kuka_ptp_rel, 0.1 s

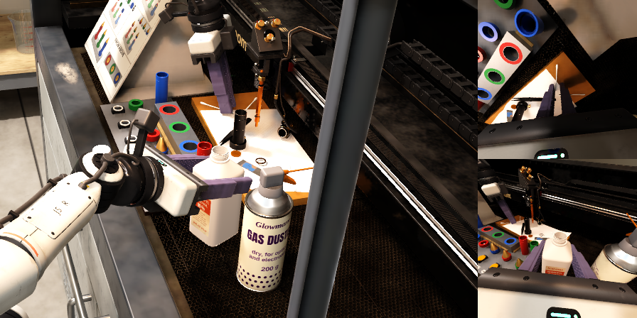R joints 81 33 -99 108 12 -31 -105, 569 63 106, 64 67 -37, 72 -69 0, 60. L joints 105 62 -116 86 -85 61 9, 561 402 33, 28 -6 -96, 23 97 0, 14. Torso joints 284. Base. Camera 559 -793 726, 2 82 -57, 100 3 8

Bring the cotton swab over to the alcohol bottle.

R: GRIP(48.0)
L: GRIP(0.0)
